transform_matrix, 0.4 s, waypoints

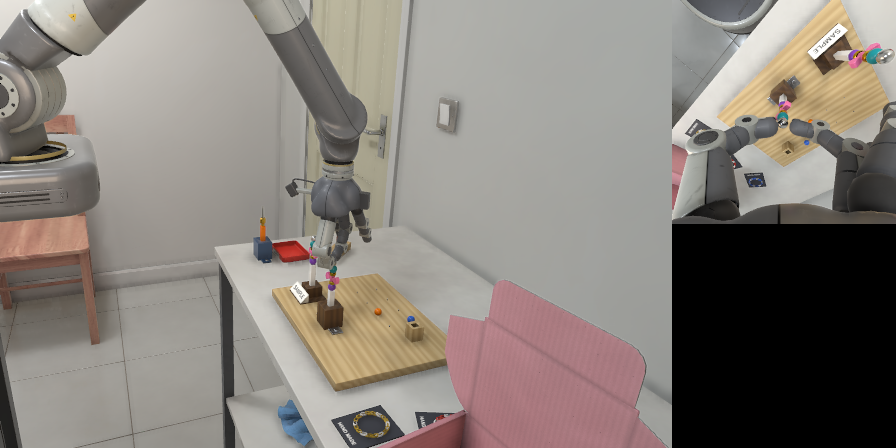R 575 -126 162, 1 0 -100, 72 70 1, 13, tips 0 -20 158, 30 124 157, 0 17 160, -30 124 157. Base. Camera 148 -997 602, 41 84 -35, 90 -42 5
matrix: -0.697 0.717 0.007 0.575 0.717 0.697 0.001 -0.126 -0.004 0.006 -1.000 0.162; gripper: 0.013; thumb: 0.000 -0.020 0.158; index: 0.030 0.124 0.157; middle: 0.000 0.017 0.160; ring: -0.030 0.124 0.157
base: 0.000 0.000 0.000

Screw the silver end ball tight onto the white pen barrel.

matrix: -0.695 0.719 0.007 0.575 0.719 0.695 0.002 -0.126 -0.004 0.006 -1.000 0.162; gripper: 0.000; thumb: 0.000 -0.016 0.157; middle: 0.000 0.012 0.159; ring: -0.030 0.125 0.157
